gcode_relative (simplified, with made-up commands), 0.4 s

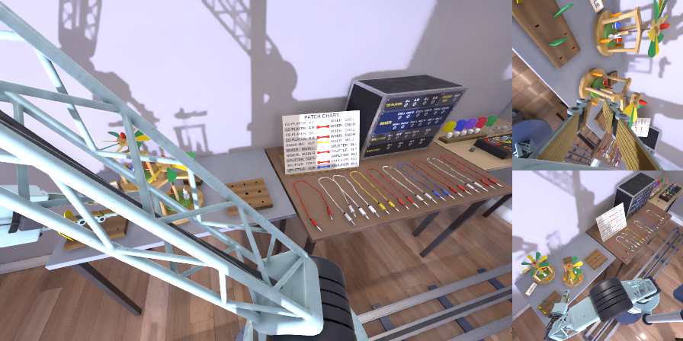R 662 111 222, 8 -76 -64, 14 -63 76, 30. Base. Camera 33 143 722, 48 -60 -64, -78 -62 0

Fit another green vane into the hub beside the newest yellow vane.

G91 G1 X56.8 Y22.1 Z-30.2 A25.5 B-2.1 C-21.4 S30.0
